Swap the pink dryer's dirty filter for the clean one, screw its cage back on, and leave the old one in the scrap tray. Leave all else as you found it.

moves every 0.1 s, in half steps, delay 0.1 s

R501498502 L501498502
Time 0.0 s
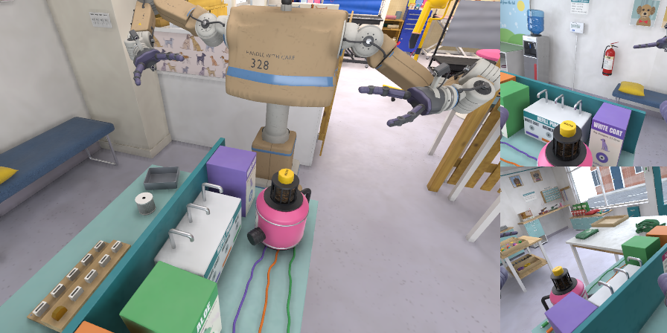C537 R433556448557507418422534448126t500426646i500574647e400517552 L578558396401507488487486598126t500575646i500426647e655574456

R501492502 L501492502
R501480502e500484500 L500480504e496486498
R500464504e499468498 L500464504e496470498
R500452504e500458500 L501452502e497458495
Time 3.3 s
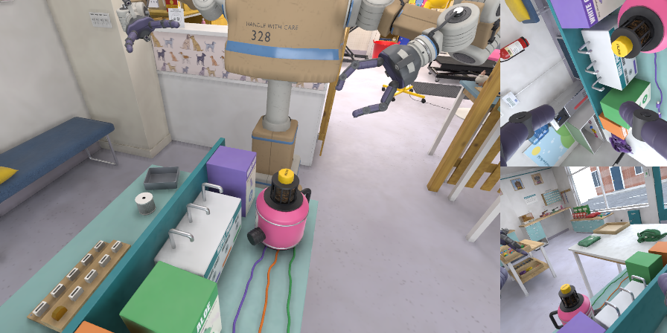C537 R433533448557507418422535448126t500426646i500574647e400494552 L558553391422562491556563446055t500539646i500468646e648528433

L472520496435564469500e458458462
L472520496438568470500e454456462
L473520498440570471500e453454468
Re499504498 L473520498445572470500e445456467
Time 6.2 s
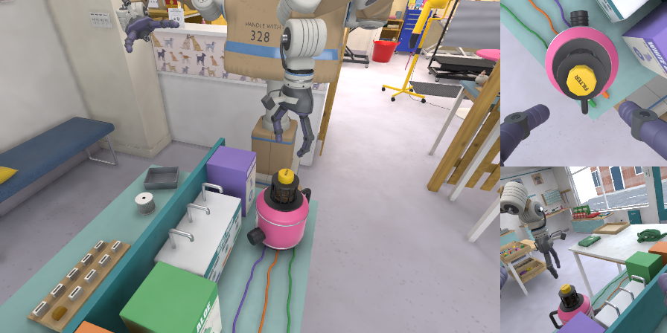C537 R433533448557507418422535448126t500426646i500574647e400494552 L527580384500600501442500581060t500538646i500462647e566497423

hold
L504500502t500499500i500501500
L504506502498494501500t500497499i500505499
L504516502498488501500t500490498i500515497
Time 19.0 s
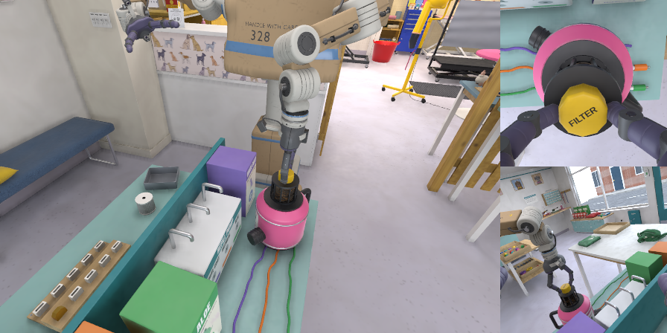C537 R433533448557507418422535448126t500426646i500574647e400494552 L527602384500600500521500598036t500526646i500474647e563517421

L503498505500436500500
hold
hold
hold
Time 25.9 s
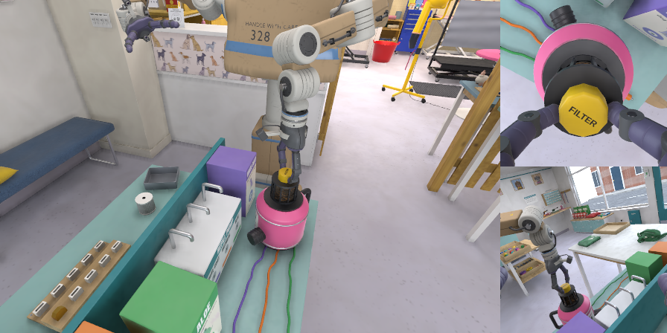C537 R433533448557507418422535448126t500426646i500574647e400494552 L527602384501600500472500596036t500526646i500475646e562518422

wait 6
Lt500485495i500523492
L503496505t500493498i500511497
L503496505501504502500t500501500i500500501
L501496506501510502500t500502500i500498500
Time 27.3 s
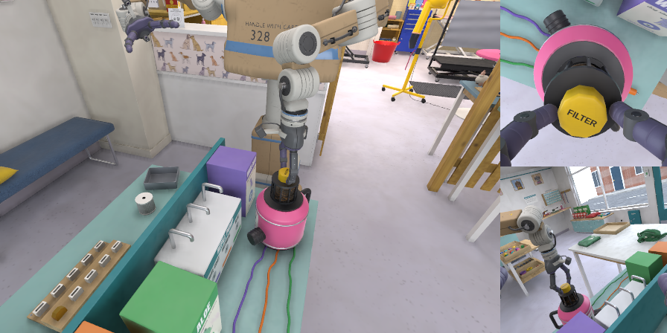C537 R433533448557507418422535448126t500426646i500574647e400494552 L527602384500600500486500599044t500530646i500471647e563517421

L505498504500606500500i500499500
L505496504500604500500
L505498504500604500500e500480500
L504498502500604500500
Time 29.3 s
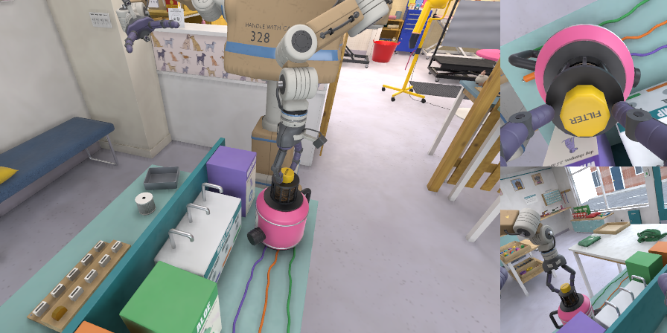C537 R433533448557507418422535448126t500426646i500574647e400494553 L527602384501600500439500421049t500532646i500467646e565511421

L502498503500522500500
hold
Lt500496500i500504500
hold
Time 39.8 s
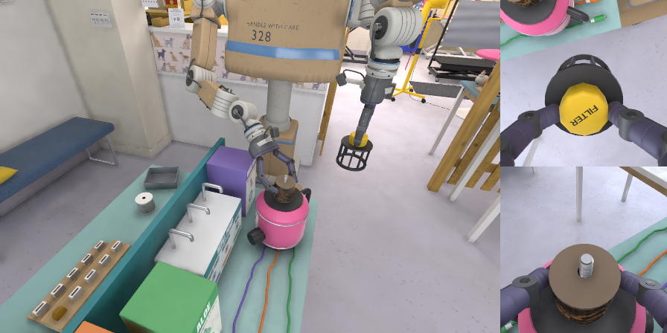C537 R527612385550558436421500439056t500464646i500536647e458573477 L570575387500600500549500587036t500527646i500475646e611490419

Rt500503499i500495499
Rt500506499i500490498
Rt500510498i500487497
hold
R499482503t500510498i500486497
R499464503e493490488
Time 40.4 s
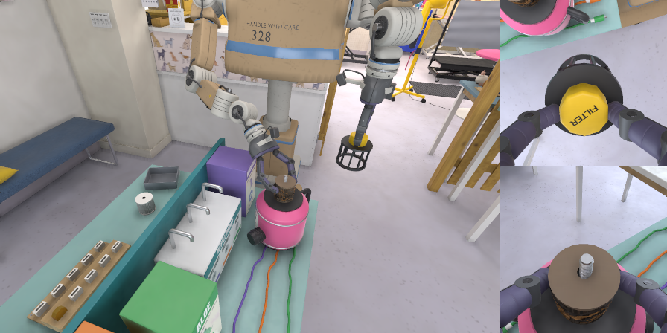C537 R527612385550558436421500439050t500467646i500534646e458573477 L569575387500600500549500587036t500527646i500475646e611490419

R498448504
R498434504
R499420503
R496410505
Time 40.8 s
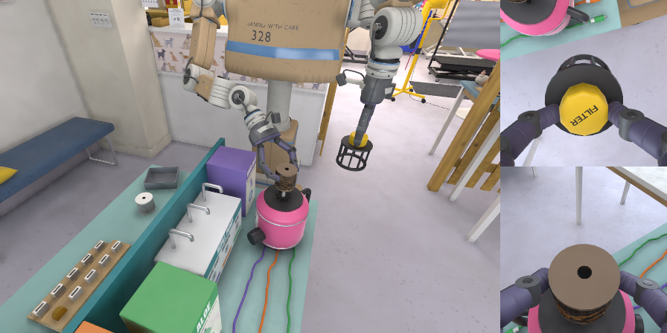C537 R527599385550558435421500439050t500467646i500534646e456572475 L569575387500600500549500587036t500527646i500475646e611490419

R470426520500506500500e483490491
R440446536500514500500
R418472549500518500500
R407486556500520500500
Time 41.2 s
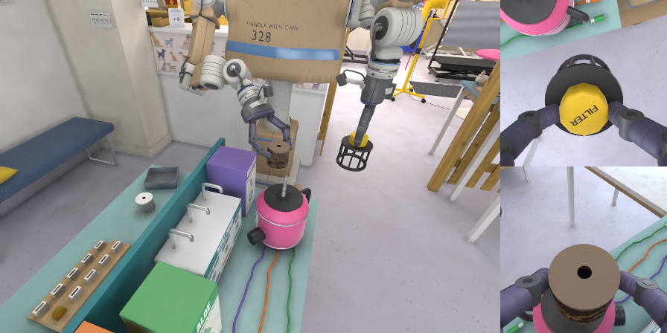C537 R518585390545558432417500445050t500467646i500534646e453571475 L570575387500600500549500587036t500527646i500475646e611490419

R408494557500520500500e454522548
R407496558500520500500e452516548
R407498556502520499500e455512546
R406500557503522501500e452506545
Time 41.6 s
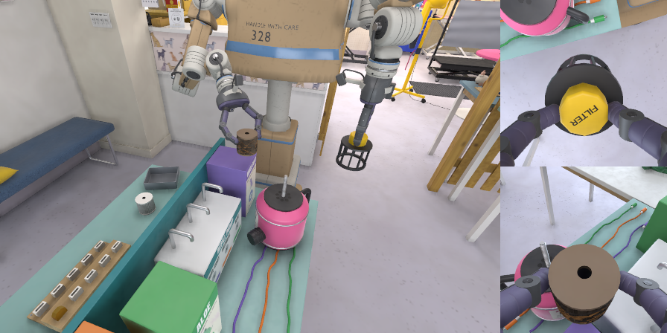C537 R497584401535557426409500458050t500467646i500534646e443577486 L569575387500600500549500587036t500527646i500475646e611490419

R410504556501522502500e452504552
R408512557500522500500e451508567
R412526555502522499500e461514586
R415536553502522499500
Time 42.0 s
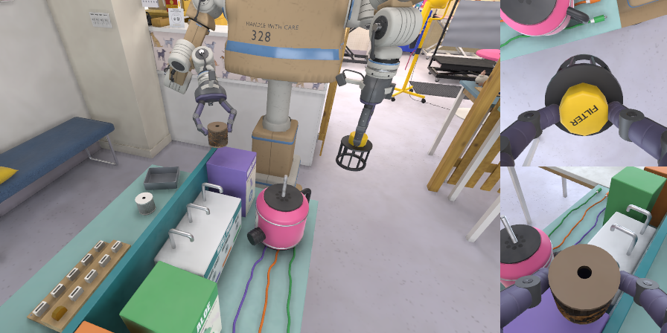C537 R477586413522557421404500473050t500467646i500534646e432579499 L569575387500600500549500587036t500527646i500475646e611490419

R420544550500522500500
R424554548500522500500
R428560543498522501500
R428566543499522503500
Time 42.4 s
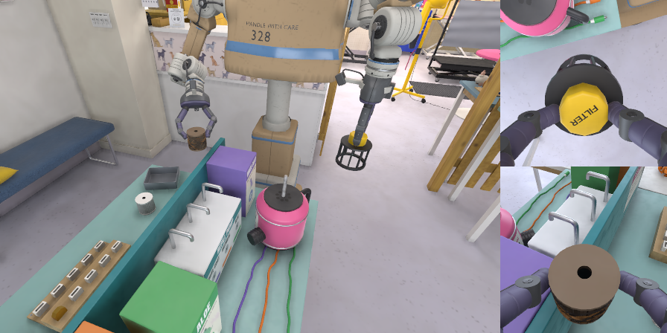C537 R459597423510558419401501489050t500467646i500534646e431583525 L569575387500600500549500587036t500527646i500475646e611490419

R428570543499522503500
R430572542498522501500
R430570542498522501500
R432568543500522500500
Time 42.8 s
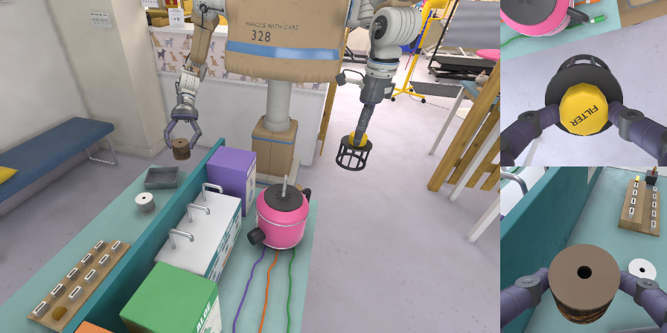C537 R444613431497558418400500504050t500467646i500534646e441583546 L569575387500600500549500587036t500527646i500475646e610490419

R432570543501522502500
R436568541499522503500
R438566540498522501500
R441560538500520500500
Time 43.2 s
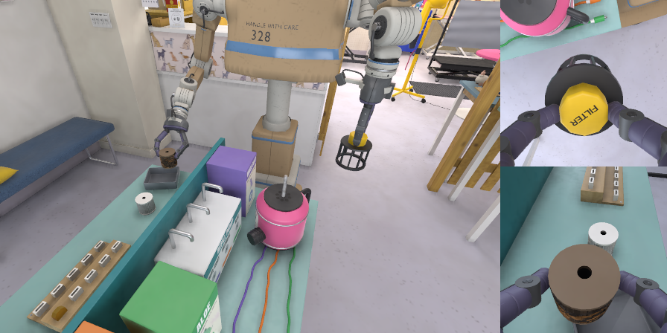C537 R428628440484558420402500520050t500467646i500534646e445581553 L569575387500600500549500587036t500527646i500475646e610490419

R452548529500514500500
R467532520500510500500
R486514511500506500500
R496502505
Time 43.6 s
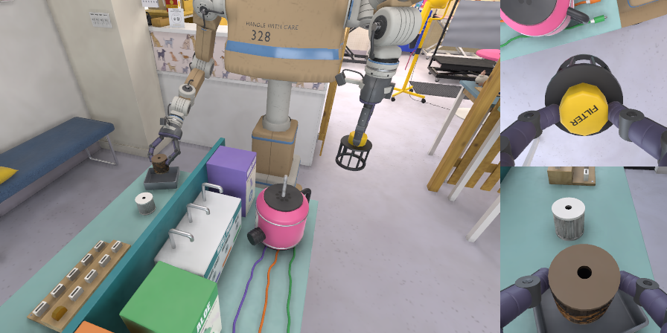C537 R419638445476558422404500529050t500467646i500534646e447581554 L569575387500600500549500587036t500527646i500475646e610490419

hold
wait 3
R503498501
R504498500
hold
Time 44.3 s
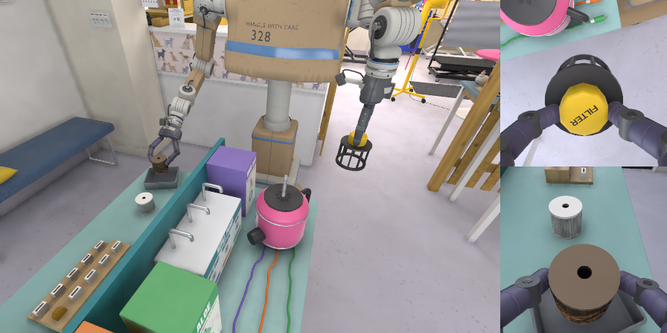C537 R418638446476558422405500530050t500467646i500534646e448581554 L569575387500600500549500587036t500527646i500475646e610490419

hold
hold
R493514500
R486532499
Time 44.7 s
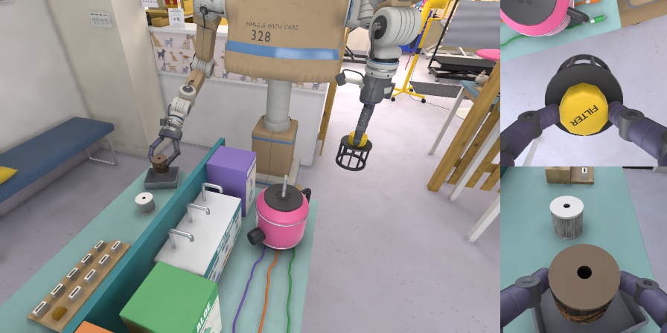C537 R419639445476558422405500530050t500467646i500534646e448581554 L569575387500600500549500587036t500527646i500475646e610490419

R490542499
R496544500
R499536503
R502524503
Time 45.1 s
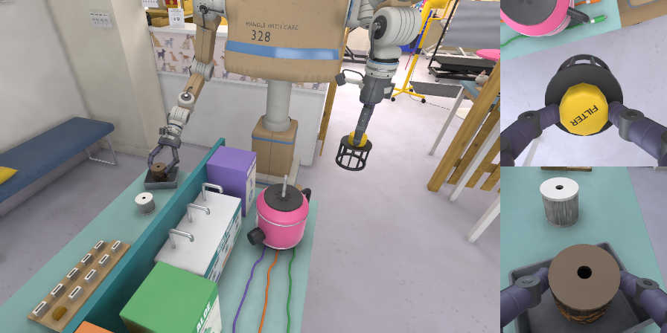C537 R416648445476557422405500530050t500467646i500534646e448583549 L569575387500600500549500587036t500527646i500475646e610490419

R502512503
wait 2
Rt500507499i500489498
Rt500502500i500496500
Rt500499500i500501500
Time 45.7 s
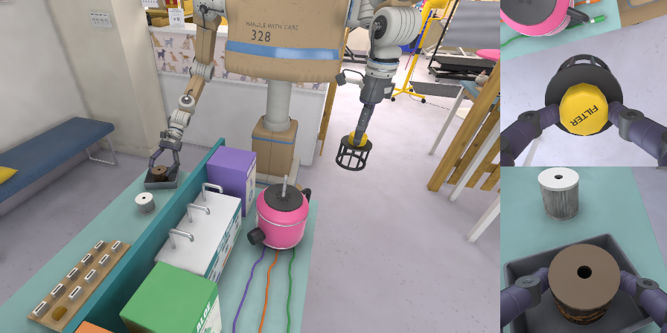C537 R417651445476558422405500530052t500466646i500534647e448584548 L569575387500600500549500587036t500527646i500475646e610490419

Rt500497500i500503500
Rt500495500i500505500
Rt500494500i500505500
Rt500496500
hold
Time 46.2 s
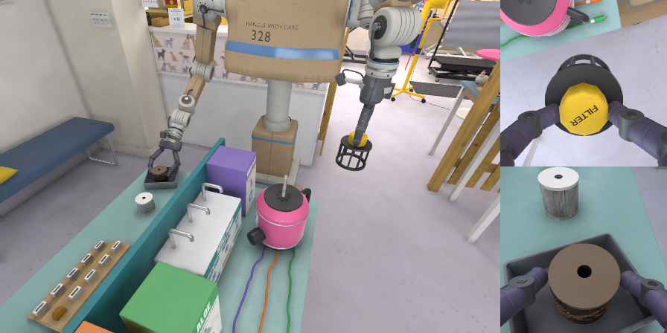C537 R417651445476558422405500530062t500460646i500539647e448584548 L569575387500600500549500587036t500527646i500475646e610490419

R501496502t500496500i500504500
R502482508i500504500
R506464513500502500500e497490523
R512444504500508500500e509492523
R520434486498516501500t500495500i500505500
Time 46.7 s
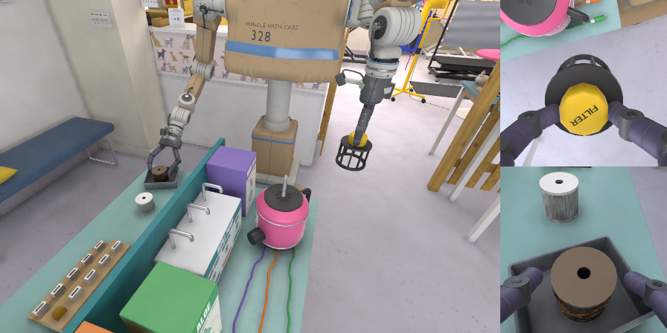C537 R417648446475558422405500530070t500456646i500543647e448583551 L569575387500600500549500587036t500527646i500475646e610490419

R525452448497528502500
R526474412497538502500
R529492401498538501500
R529502408501532502500
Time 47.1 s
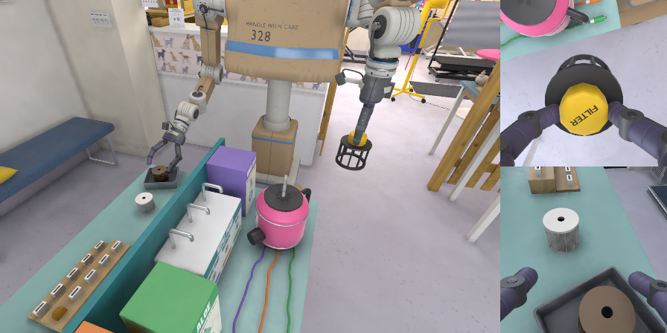C537 R421638436460556428413500548079t500452646i500547647e461587541 L569575388500600500549500587036t500527646i500475646e610490419

R522502428499524503500
R515502456498514501500
R506500480500508500500
hold
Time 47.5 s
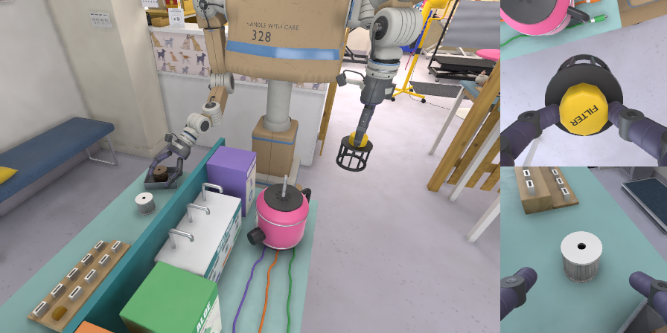C537 R425639421448556435422500563080t500451646i500548647e473589520 L569575387500600500549500587036t500527646i500475646e611490419

hold
hold
hold
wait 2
R498498504
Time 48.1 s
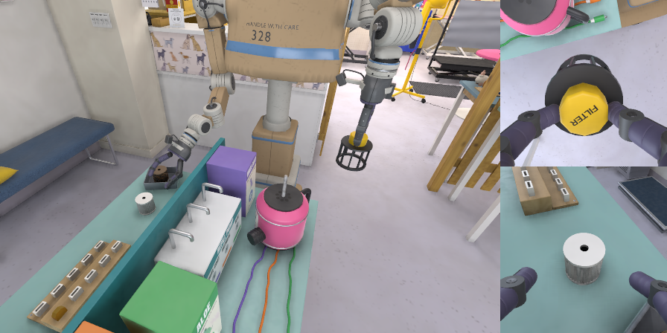C537 R426639419447556437423500564080t500451646i500548647e473589518 L569575387500600500549500587036t500527646i500475646e611490419

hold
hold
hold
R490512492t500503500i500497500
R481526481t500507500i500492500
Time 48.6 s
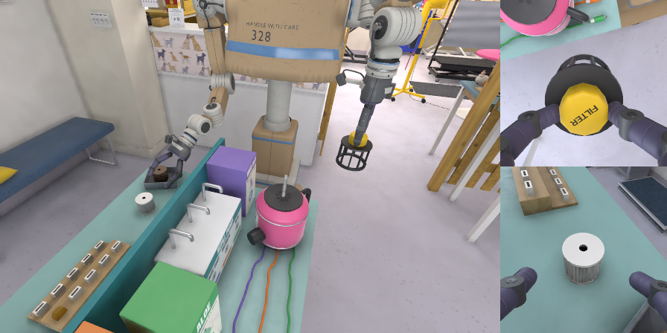C537 R426639419446556437423500564080t500451646i500548647e473589518 L569575387500600500549500587036t500527646i500475646e611490419

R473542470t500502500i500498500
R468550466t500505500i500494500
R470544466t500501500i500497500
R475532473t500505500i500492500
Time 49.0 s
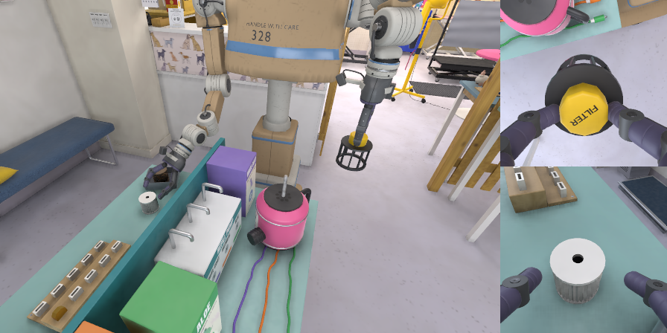C537 R420648413446556437423499564070t500456646i500543647e468588509 L569575387500600500549500587036t500527646i500475646e611490419

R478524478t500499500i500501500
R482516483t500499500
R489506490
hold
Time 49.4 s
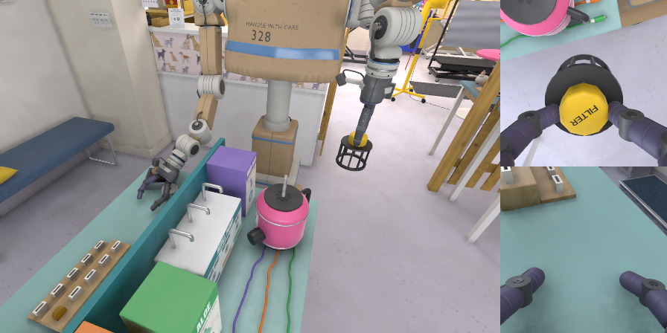C537 R415654407446555436423500564066t500458646i500540647e464586499 L569575387500600500549500587036t500527646i500475646e611490419

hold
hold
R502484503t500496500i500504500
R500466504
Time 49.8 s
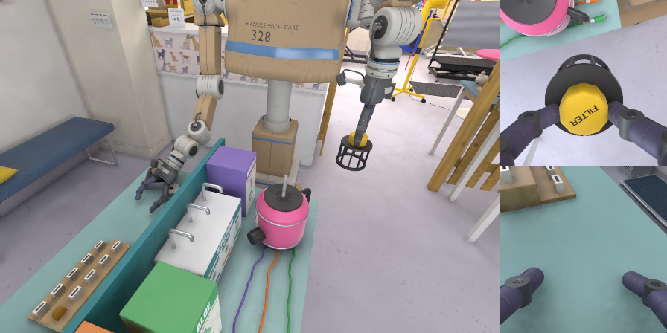C537 R415654407446556437423500564068t500457646i500542647e463585498 L569575387500600500549500587036t500527646i500475646e611490419

R504446511e503512536
R511434522500496500500t500497500i500504500
R527444545500478500500
R541464564500456500500
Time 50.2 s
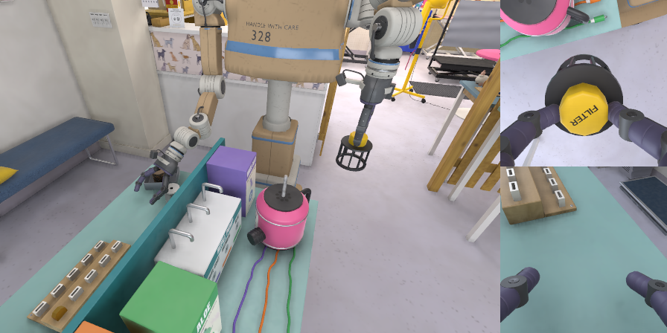C537 R416644409447556436423500563076t500453646i500546647e464588507 L569575387500600500549500587036t500527646i500475646e611490419

R548480576498448501500
R551488581499448498500
R550492575499450498500
R545494566500456500500e441474580
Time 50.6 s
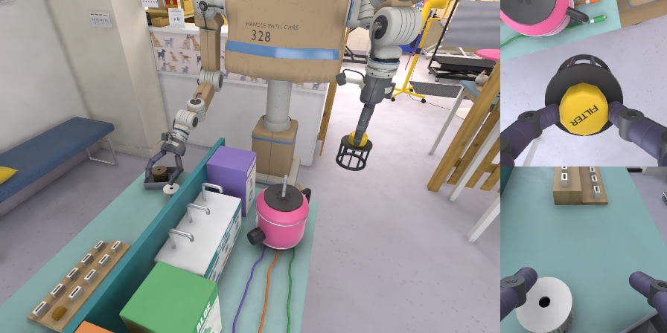C537 R426639424472556422406500534079t500452646i500548647e458589534 L569575388500600500549500587036t500527646i500475646e611490419

R535496551500466500500
R522496533501478497500
R511496519501488497500
R504498507
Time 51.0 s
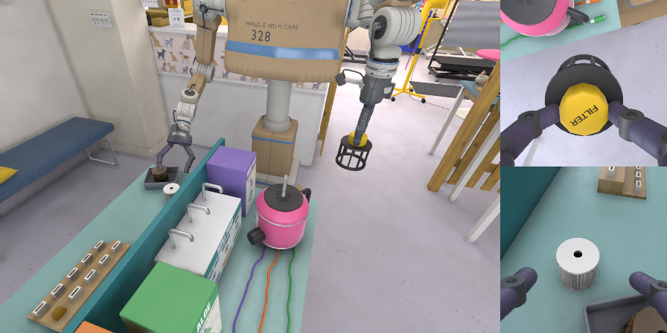C537 R434638434491557418401499511080t500452646i500548647e448584547 L569575387500600500549500587036t500527646i500475646e610490419

hold
hold
R498510489498498501500t500501500i500499500
R497524476498496501500t500504500i500496500
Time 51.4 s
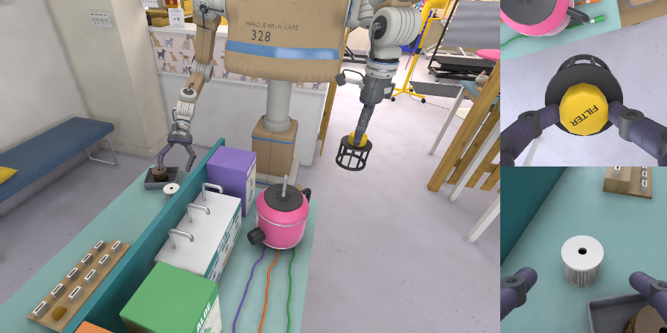C537 R435638435494557418400500508080t500452646i500548647e447584547 L569575387500600500549500587036t500527646i500475646e610490419

R498536466500496500500t500505500i500495500
R499546459
R498540462t500499500i500499500
R499528468t500503500i500492500
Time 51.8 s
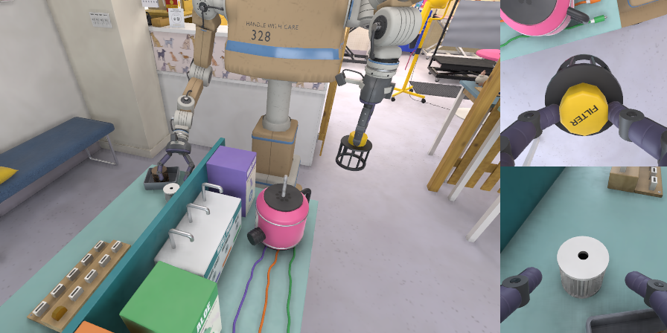C537 R434646427496557418400500505071t500456646i500544647e447586538 L569575387500600500549500587036t500527646i500475646e610490419

R500522472t500499500i500499500
R498516478t500504500i500495500
R499508487t500501500i500502500
hold
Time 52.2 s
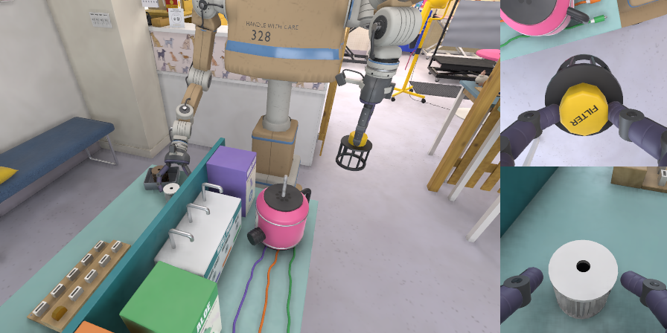C537 R434652421496556418400500505066t500457646i500540647e447588529 L569575387500600500549500587036t500527646i500475646e611490419

Rt500499500
hold
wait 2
Rt500505500i500495500
hold
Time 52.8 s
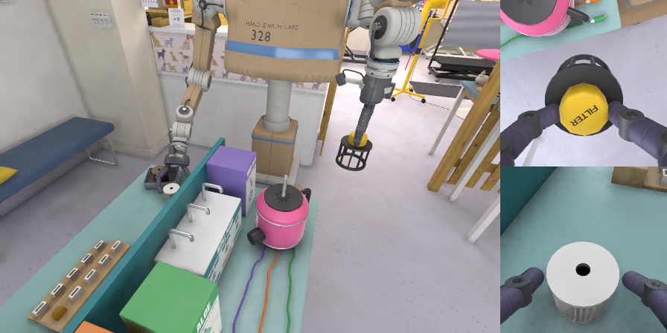C537 R434653420496557418400500505067t500458646i500541647e447588528 L569575387500600500549500587036t500527646i500475646e611490419

Rt500505500i500495500
Rt500505500i500495500
Rt500505500i500495500
Rt500505500i500495500
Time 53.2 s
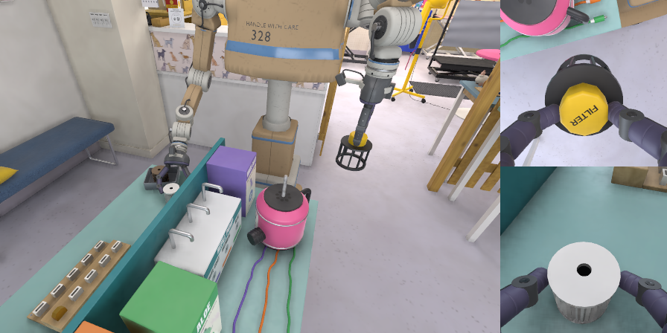C537 R434653420496557418400500505056t500464646i500536647e447588528 L569575387500600500549500587036t500527646i500475646e611490419

Rt500501500i500497500
Rt500504499i500492498
Rt500508498i500487497
Rt500509498i500486497
R501486502t500510498i500486497
R501470502
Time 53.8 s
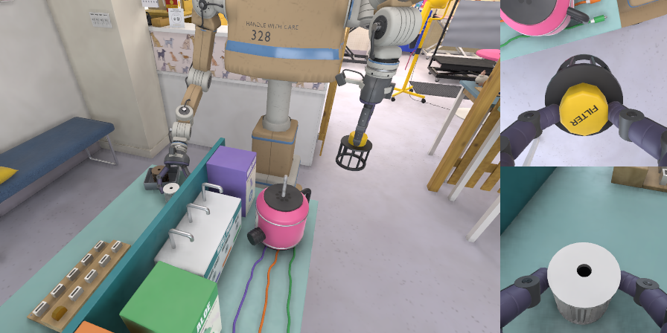C537 R434652420496557418400500505051t500466646i500534646e447588528 L569575387500600500549500587036t500527646i500475646e611490419

R507448500500496500500
R519424496500492500500
R527406491500488500500
R535400488500486500500e474494504
